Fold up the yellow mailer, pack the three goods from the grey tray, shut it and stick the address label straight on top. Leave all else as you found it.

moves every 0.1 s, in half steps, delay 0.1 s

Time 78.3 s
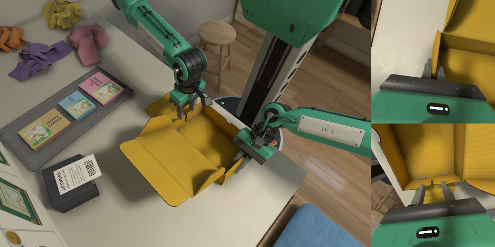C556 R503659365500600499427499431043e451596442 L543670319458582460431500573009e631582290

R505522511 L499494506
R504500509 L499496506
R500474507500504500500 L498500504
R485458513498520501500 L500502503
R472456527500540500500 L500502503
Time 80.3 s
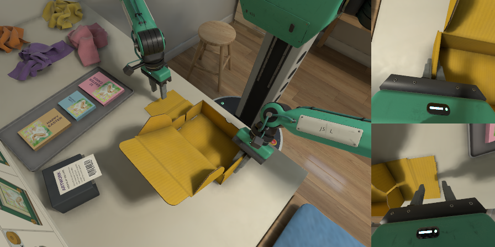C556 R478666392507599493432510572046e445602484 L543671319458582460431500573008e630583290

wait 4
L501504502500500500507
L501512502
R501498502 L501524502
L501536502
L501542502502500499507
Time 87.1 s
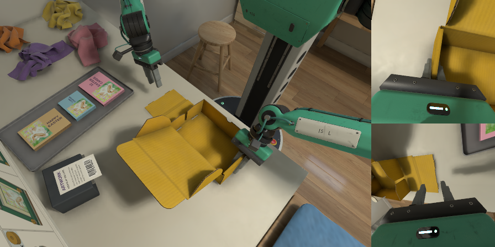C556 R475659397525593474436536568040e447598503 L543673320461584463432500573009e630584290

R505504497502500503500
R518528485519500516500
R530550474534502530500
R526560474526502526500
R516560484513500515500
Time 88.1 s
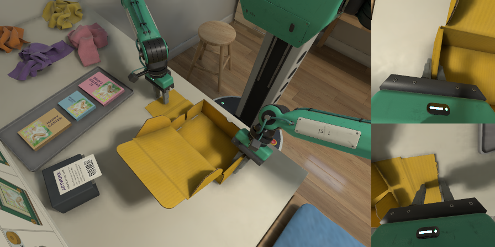C556 R480676393507599492432511573040e447607484 L543673320460584463432500573009e630584290

hold
hold
R504504495
R508502490
R509502489
R510502490
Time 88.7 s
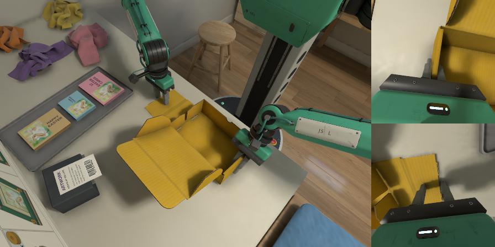C556 R481676392507600493432510573041e447608482 L543673320460584463432500573009e630584290

R509502491
R509502491499500498500
hold
hold
hold
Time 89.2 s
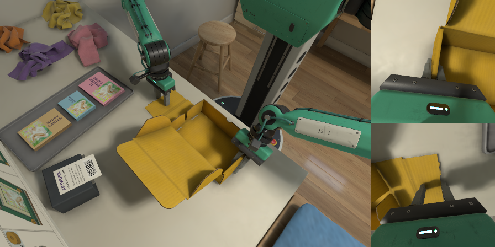C556 R481676391506600494433509573041e448608481 L543673320460584463432500573009e630584290

hold
R509500491
R509496491
R509490491e496492498
R510484493
R511478492
R513476491
R515472487
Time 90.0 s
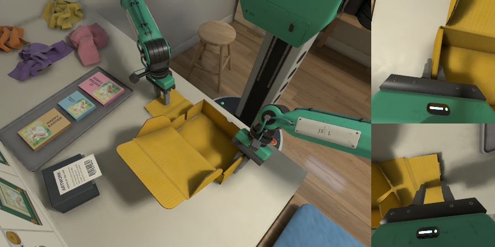C556 R481673391506600494433509573042e447606481 L543673320460584463432500573009e630584290

R518470485
R519470482
R521472481
R524474478
R525476477
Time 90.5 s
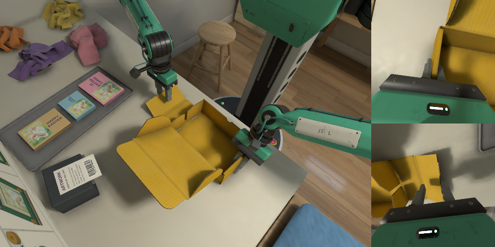C556 R484664388506600494433509573041e446604476 L543673320460584463432500573009e630584290

R523478477
R521480478
R522484479
R517490486
R509494491
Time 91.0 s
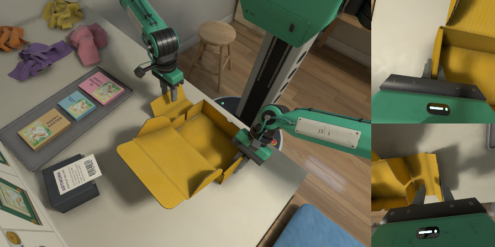C556 R488659383507600493433510573040e446604471 L543673320460584463432500573009e630584290

hold
R498496504499500498500
R468482535491500491500
R438474568483500483500e490468635
R433496574475500478500
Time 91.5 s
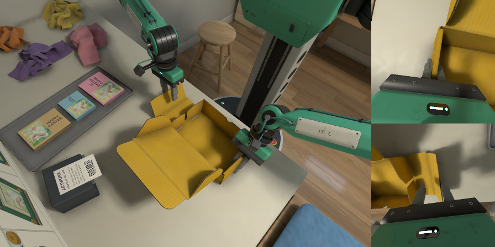C556 R487657385510599490433514573040e445603476 L543673320460584463432500573009e630584290

R449524556474500477500
R474522528484500484500
R490506507494500495500
hold
R502500499
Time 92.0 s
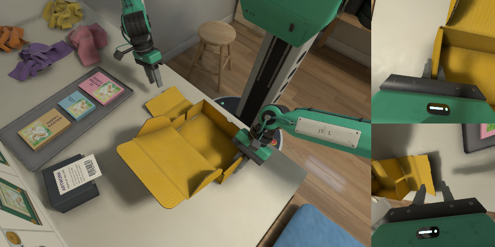C556 R475659398525593473437536568040e447599503 L543673320460584463432500573009e630584290

hold
hold
R503500498
hold
hold
hold
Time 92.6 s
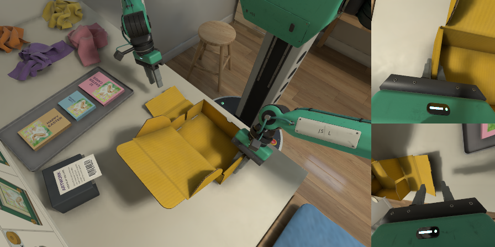C556 R475659397524593473437536568040e447599503 L543673320460584463432500573009e630584290

R497528502490500490460
R495554503478500479500
R504562495475500476500
R518554480479500481500
R535534463486500488500
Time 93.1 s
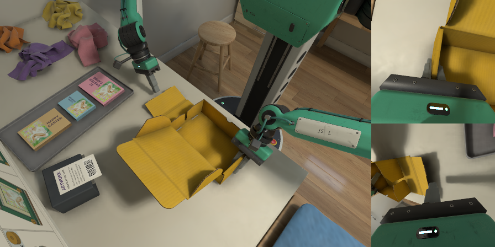C556 R476670397537584461443554562000e450603509 L543673320460584463432500573009e630584290

R545514453
R551502447e496524449
R549494451e494516450
R543490460
R518466477
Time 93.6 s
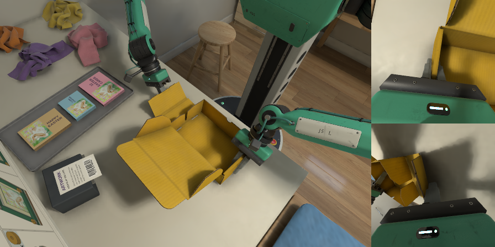C556 R487672385540581457445559559000e451611499 L543673320460584463432500573009e630584290

R515454487
R521454481
R524458475
R526462474
R517478483
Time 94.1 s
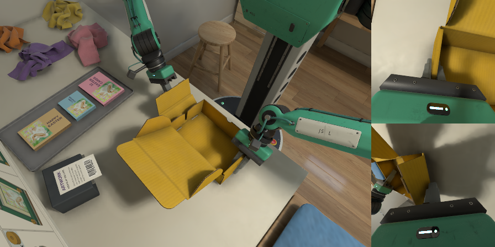C556 R492661379540581457445558559000e449609493 L543673320460584463432500573009e630584290

hold
hold
hold
hold
R507498495500500500540
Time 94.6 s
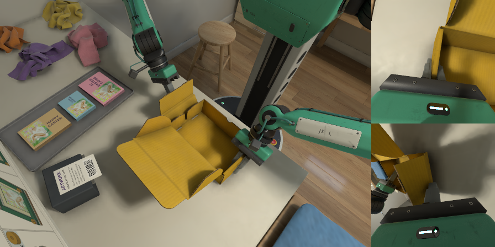C556 R493660378540581457445558559000e449609491 L543673320460584463432500573009e630584290

R514494488500500500540
R530486469499500498536
R542482456
R542492456e501510443
R533506464
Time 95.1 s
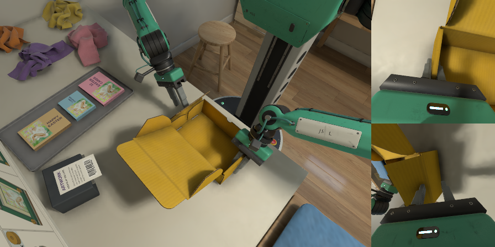C556 R501657369540581457445559559041e449612481 L543673320460584463432500573009e630584290

R528512470501500502500
R523516477503500505500
R516518484503500515500
R508520490506500525500
R505520497507502534500
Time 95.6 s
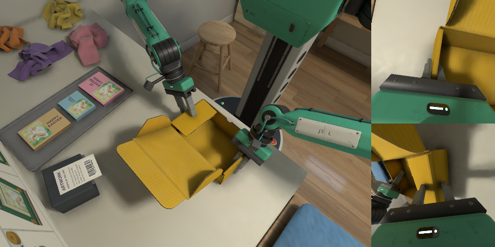C556 R506660364534585459441553561042e450614473 L543673320460584463432500573009e630584290

R503516498506504543500
R502520496506508550500
R499522496504510551497
R499516496501506533490
hold
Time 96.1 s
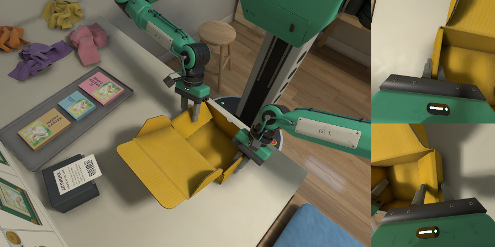C556 R505664364492592463429521567034e453614457 L543673320460584463432500573009e630584290

R505506494498498501508
hold
R502504499
hold
hold
R497514500499508523500
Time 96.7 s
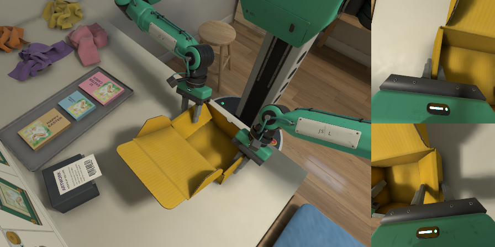C556 R506664363492592462428521566043e453614456 L543673320460584463432500573009e630584290

R490524500496514547500e524512447
R483526497495514545500e521512453
R475524496494510533500e516512474
R480516499497506520500e509508489
hold
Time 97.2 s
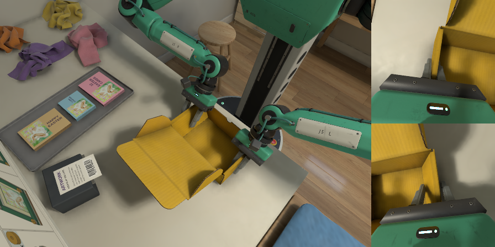C556 R502670362459583461431501573042e458617447 L543673320460584463432500573009e630584290

hold
hold
R500500500 L500500500500500500500
hold
hold
